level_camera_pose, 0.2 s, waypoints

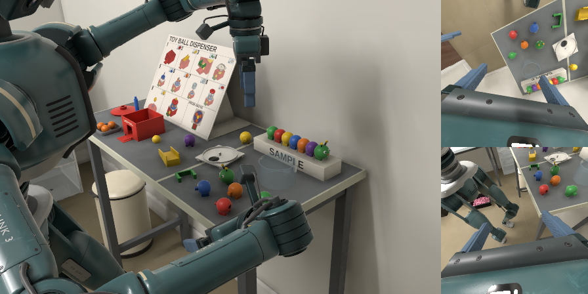R -28 460 618, -46 53 71, 83 -4 56, 110. L 41 287 864, 0 100 0, -3 0 100, 110. Base. Camera 574, -2 43 90, 100 5 0
R493615405454553571583496556110 L510572466500600500497500600110 B500500500

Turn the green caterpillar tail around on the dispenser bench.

R493616409450554568580499560110
